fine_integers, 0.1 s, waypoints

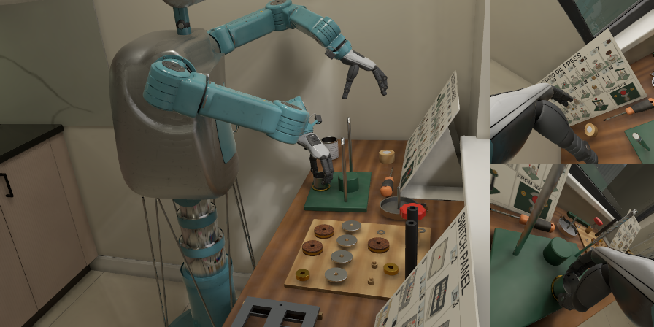R 394 32 51, 0 -2 -100, 51 -86 1, 37, tips 15 20 124, 24 71 126, 6 73 125. L 543 166 262, 0 0 -100, -100 -8 0, 96, tips 15 12 123, 24 -105 124, 6 -106 125. Base. Camera 380 -1303 680, -14 91 -39, 99 10 -12
39366,3206,5050,30136,8352,-104,3665,1519,2046,12384,2364,7146,12572,629,7275,12514,54307,16563,26238,23068,-21319,36,9600,1519,1204,12308,2392,-10539,12435,603,-10620,12529,0,0,0

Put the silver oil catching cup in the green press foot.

39393,3244,4631,30130,8365,-95,2236,1615,3338,12134,2295,6401,12462,630,6649,12394,54312,16568,26200,23012,-21388,34,9600,1520,1201,12309,2391,-10537,12436,602,-10620,12529,53,35,-1
